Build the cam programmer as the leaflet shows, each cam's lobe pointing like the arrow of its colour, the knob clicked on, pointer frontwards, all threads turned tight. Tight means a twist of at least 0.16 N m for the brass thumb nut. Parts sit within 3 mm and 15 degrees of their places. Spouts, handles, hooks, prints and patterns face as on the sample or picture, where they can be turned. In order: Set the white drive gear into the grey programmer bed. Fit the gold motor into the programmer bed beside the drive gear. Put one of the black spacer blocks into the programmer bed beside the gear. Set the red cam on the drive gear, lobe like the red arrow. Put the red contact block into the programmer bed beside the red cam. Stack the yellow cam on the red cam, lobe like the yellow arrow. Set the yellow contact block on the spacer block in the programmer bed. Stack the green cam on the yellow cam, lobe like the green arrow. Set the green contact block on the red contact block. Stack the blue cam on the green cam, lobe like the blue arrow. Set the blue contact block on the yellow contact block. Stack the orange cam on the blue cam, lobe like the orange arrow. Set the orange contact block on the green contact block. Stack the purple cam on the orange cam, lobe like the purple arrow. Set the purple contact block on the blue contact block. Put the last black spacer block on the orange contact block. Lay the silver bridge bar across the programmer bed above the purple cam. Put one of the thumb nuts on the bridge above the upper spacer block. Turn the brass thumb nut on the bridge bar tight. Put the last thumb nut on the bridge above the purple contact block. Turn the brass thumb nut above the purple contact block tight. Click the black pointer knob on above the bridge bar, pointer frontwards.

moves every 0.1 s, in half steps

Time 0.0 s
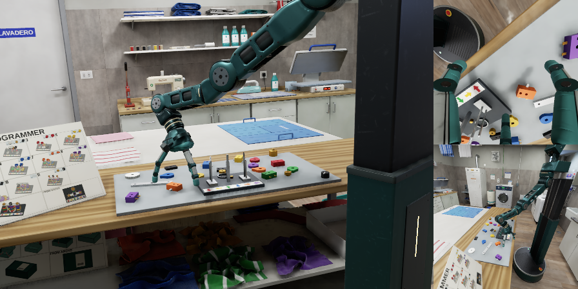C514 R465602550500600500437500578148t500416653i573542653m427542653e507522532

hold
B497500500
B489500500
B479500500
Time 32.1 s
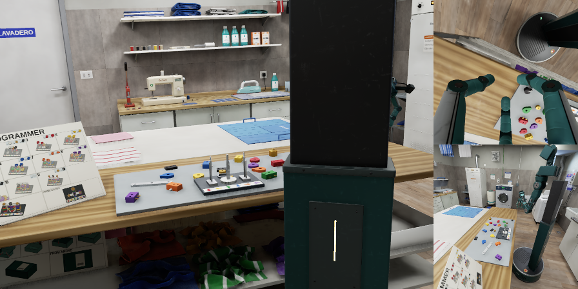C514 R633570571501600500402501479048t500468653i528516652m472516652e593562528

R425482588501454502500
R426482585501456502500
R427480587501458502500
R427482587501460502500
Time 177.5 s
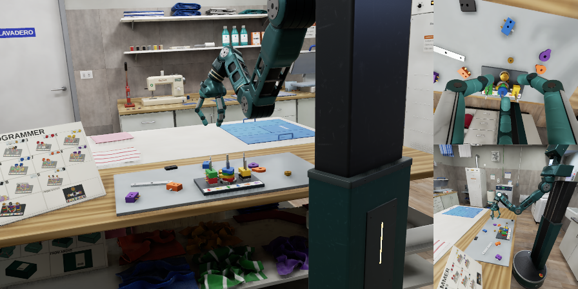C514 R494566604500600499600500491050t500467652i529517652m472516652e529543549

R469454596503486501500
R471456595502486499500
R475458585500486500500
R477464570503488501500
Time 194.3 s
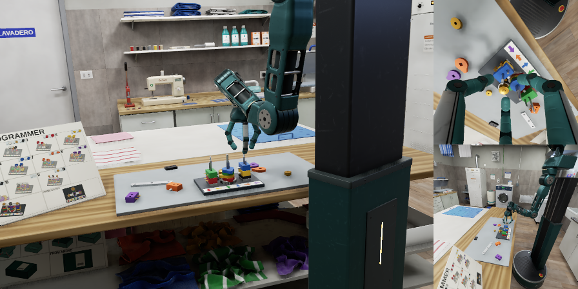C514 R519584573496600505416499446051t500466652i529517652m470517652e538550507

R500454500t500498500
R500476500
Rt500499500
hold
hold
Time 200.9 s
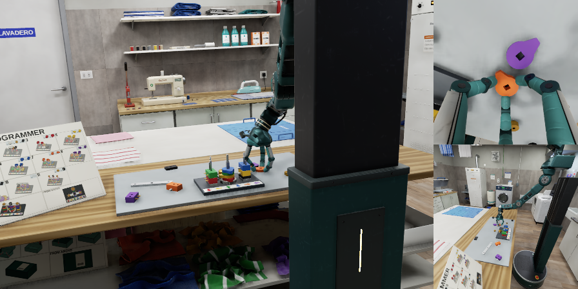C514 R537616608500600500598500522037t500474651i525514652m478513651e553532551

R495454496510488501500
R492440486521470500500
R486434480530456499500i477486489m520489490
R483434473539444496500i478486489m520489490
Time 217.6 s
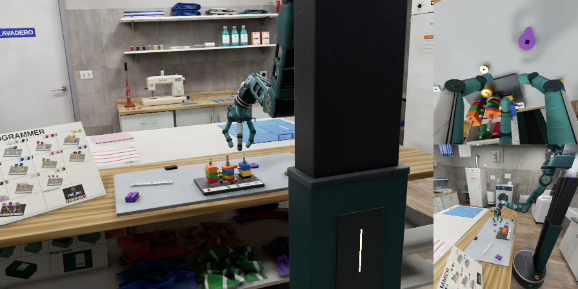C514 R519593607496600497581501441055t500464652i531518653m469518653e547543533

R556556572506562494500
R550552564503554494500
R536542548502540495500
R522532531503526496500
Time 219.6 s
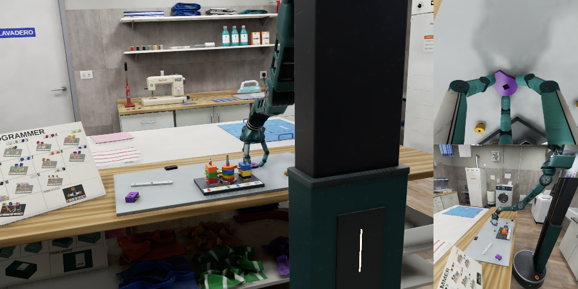C514 R531616622500600500546500411043t500471653i525515653m474515653e547536545

Rt500516493i476486488m524486488
Rt500522489i470483482m528484483
R499492498t500516493i476486488m521488489
R499478498t500514494i477487489m519489490
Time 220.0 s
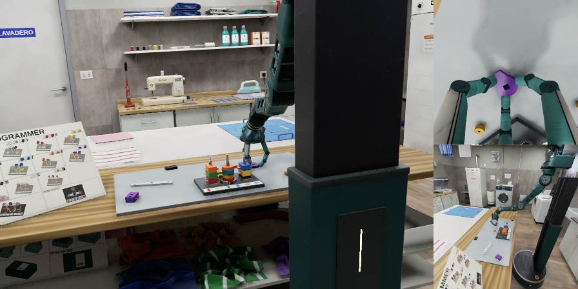C514 R531616622500600500546500411037t500473651i524514652m478513651e547537544

R500454500
R500434500i476486488
R500416500t500515494m520489490
R500404500
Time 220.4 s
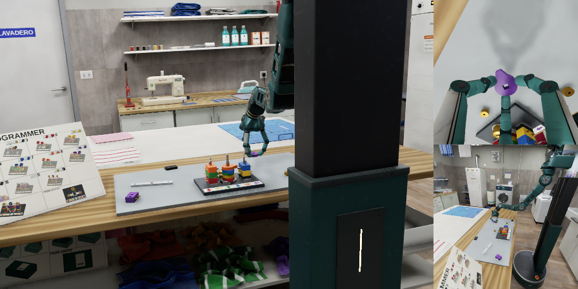C514 R531602622500600501546501411037t500473651i524514652m478513651e547539541

R499406498t500516493i476486487m520490490
R500416500
R500434500m520490490
R500454500i476485487m520490490
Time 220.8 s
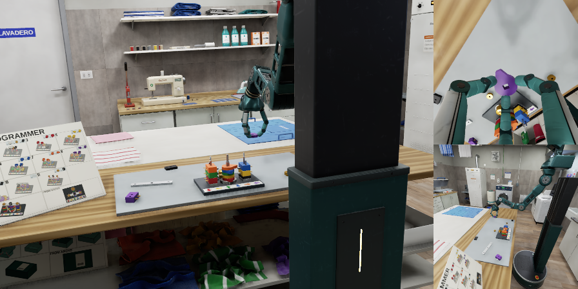C514 R531584622500600501546501411037t500473651i524514652m478513651e547539541

R500474500i475485487m520490490
Ri475485487m520490490
Ri476485487m520490490
R500500500i476485487m520490490
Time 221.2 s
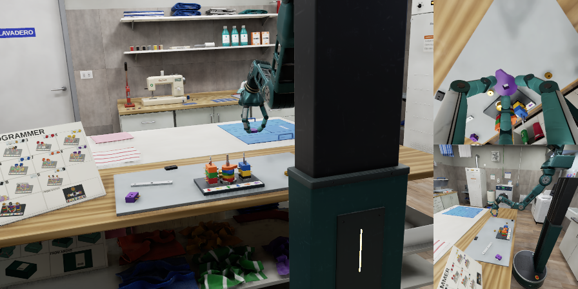C514 R531580622500600500546500411037t500473651i524514652m478513651e547538542

Ri476485487m520491490
Ri476485487m520491491 B495500503
Ri476485487m520491491 B483500512
R501498497i476485487m520491491 B468499524
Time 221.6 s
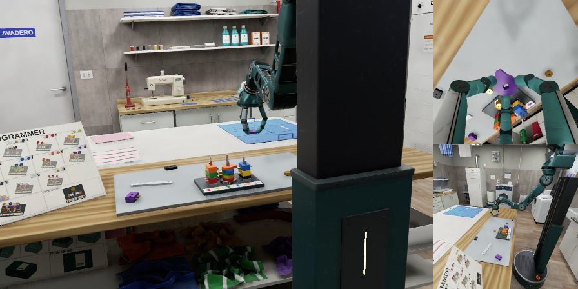C514 R529581618500600499548499412037t500473651i524514652m478513651e547538539

R501494490i476485487m520491491 B455499534
R501490486502500499500i476485487m520491491 B448498538
Ri476485487m520491491 B448498539
R499498498i476485487m520491491 B454498534
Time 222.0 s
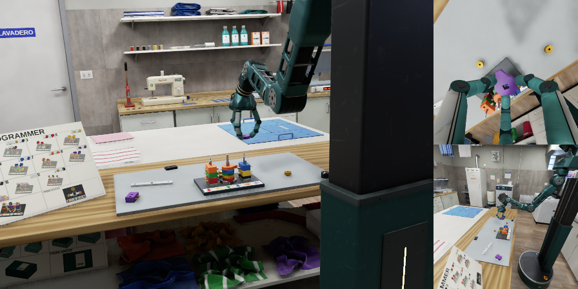C514 R520579590500600501558500418037t500473651i524514652m478513651e547538518

R499506507i476485487m520492491 B465499524
R500508512i477485487m520492491 B481500512
R500506512i477485487m520492491
Ri477484487m520492491
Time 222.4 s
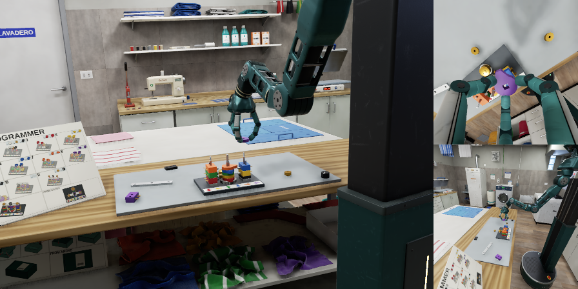C514 R519580583500600500560500420037t500473651i524514652m478513651e548538507

R497504506t501516493i477484487m520492491
Rt501516493i477484487m520492491
Rt501516493i477484487m520492491
Rt501516493i477484487m520492491
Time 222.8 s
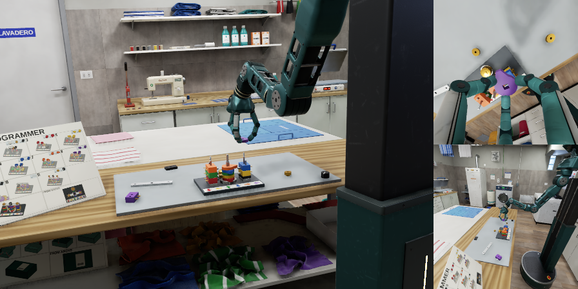C514 R518580583500600500560500420037t500473651i524514652m478513651e548538508

Rt501516493i477484487m520493491
Rt501516493i477484487m520493491
Ri477484487m520493492
Ri477484487m520493492
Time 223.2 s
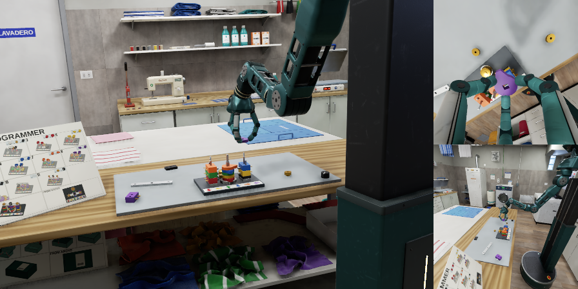C514 R518580584500600500560500420037t500473651i524514652m478513651e548538508

R498498497500492500500i477484487m520493492
R493498492500478500500t501516493i477484487m520493491
R489500488500456500500t501515494i478484488m519493492
R482504485500434500500t501515494i478485488m519494492
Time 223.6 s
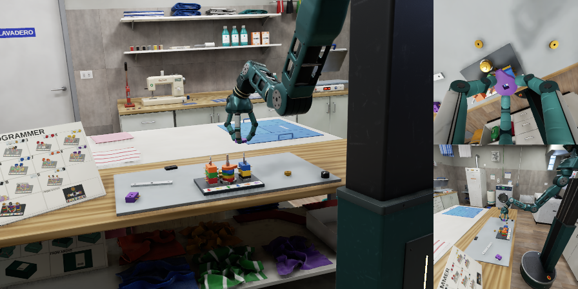C514 R516580581501600500578500437037t500473651i524514652m478513652e548538508

R476504481500418500500t501515494i479485488m518494492
R472502479500408500500t501515494i479485488m518494492
R474502478500404500500t501515494i479485489m518494493
R473502476498402501500t501514494i479485488m518494493
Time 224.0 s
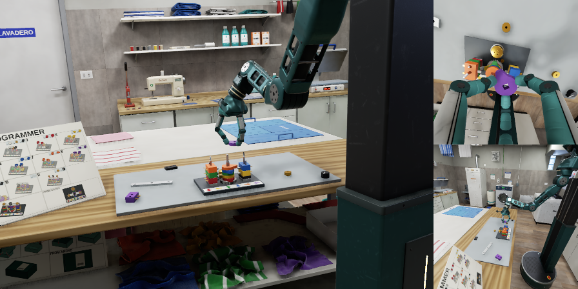C514 R511581576501600501600499503037t500473651i524514652m478513652e547534513

R472502479498404501500t501514494i479485488m518495493
R473504481500410500500t501514494i479485488m518495493
R480506484500424500500t501516493i477484487m518494492
R484508488500444500500t501516493i477483487m519494492
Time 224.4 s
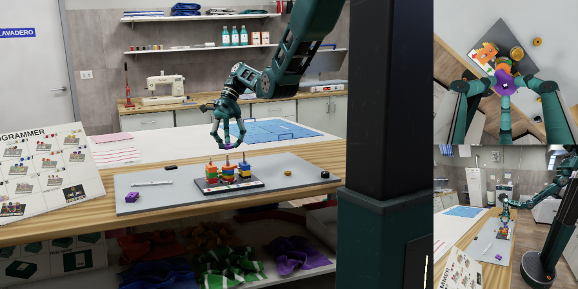C514 R505582572500600500579500561036t500472651i523513651m478513652e542527520

R491508492500462500500t501517493i477483487m519494492
R494510494498478501500i479488489m521488488
R498512497497490499500t500514495i481489491m519489490
R500510500
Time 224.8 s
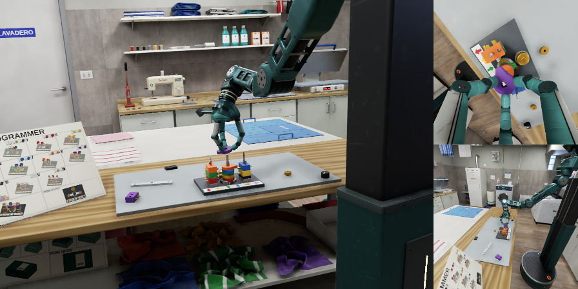C514 R504584571500600499569500572031t500475651i522512651m481511650e540524522

R498506501502500499500t500511496i482490492m514492493
Rt500509497i484491493m511494495
Rt500506497i487492494m508495496
Rt500504498i489493496m506497498
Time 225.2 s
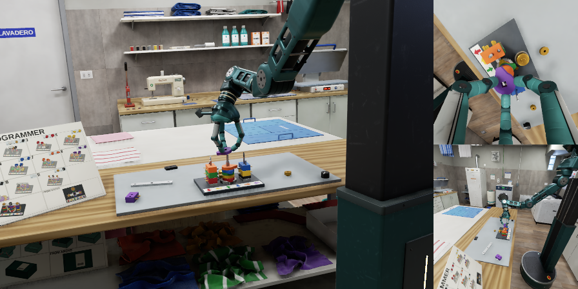C514 R504585571500600500569500572032t500475651i522513652m481511651e540525522

Rt500503499i491495497m504498499
R498496497500506500500t500502499i493495497m503499499
R494490490500518500500t500501499m503499499
R488486479500538500500i495496497m502500499
